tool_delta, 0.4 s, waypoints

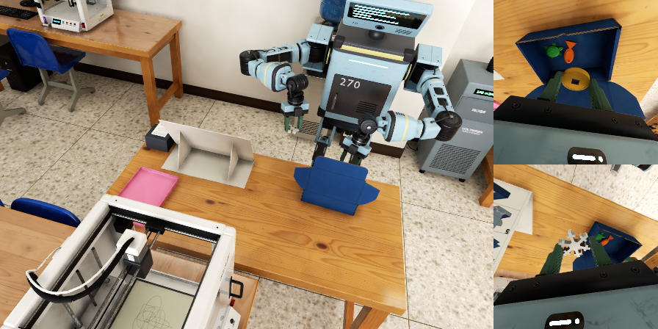R 262 957 1251, 5 99 -15, 96 0 29, 50. L 498 1041 1104, -21 95 -22, 76 1 -65, 50. Base. Camera 1219, 4 69 72, 100 -6 0

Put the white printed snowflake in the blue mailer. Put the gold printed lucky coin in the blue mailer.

R500500500500500500498 L470543582496504487497 B500500500
